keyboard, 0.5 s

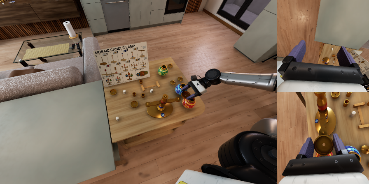R 308 572 354, -68 71 -21, -29 0 96, 57. L -405 306 -81, 0 100 0, -35 0 94, 94. Base. Camera 750, 0 84 54, 100 0 0

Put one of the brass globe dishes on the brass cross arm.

R> a33 f3 s10 x10
